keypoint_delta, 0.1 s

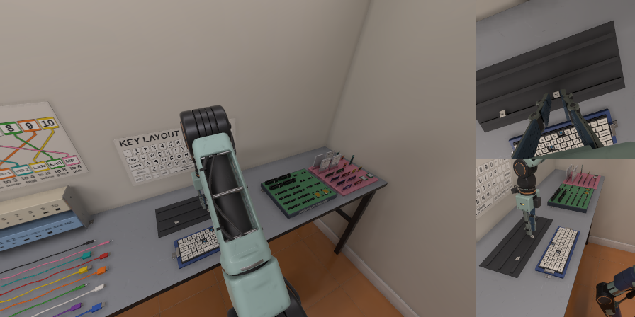R -145 663 600, 1 100 -1, 93 -1 37, 25. Camera 716, 0 56 83, 100 0 0

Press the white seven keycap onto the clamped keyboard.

R500504499500500502500500502
